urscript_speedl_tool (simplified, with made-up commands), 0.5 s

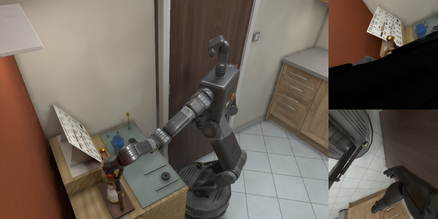R 362 1338 1553, 90 42 -8, -32 80 51, 96, tips 15 -12 123, 21 106 124, 4 106 125, -13 107 122, -28 104 102. L -230 942 760, -1 100 0, 87 1 -49, 22, tips 17 -28 124, 24 -66 125, 6 -66 125, -10 -42 56, -22 -42 51. Base. Camera 2055, 0 59 80, 100 0 0

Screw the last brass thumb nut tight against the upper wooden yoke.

right: speedl(in_tool([0.000, 0.000, 0.000, 0.00, 0.00, 0.00]), a=5)
right: rq_move(0)
right: set_thumb([0.000, 0.000, 0.000])
right: set_index([0.000, 0.000, 0.000])
right: set_middle([0.000, 0.000, 0.000])
right: set_ring([0.000, 0.000, 0.000])
right: set_little([0.000, 0.000, 0.000])
left: speedl(in_tool([0.000, -0.003, 0.001, -0.01, 0.00, -1.00]), a=5)
left: rq_move(232)
left: set_thumb([0.003, 0.030, 0.009])
left: set_index([0.003, -0.010, 0.003])
left: set_middle([0.000, -0.011, 0.004])
left: set_ring([0.000, 0.000, 0.000])
left: set_little([0.000, 0.000, 0.000])
set_base([0.000, 0.000, 0.000])
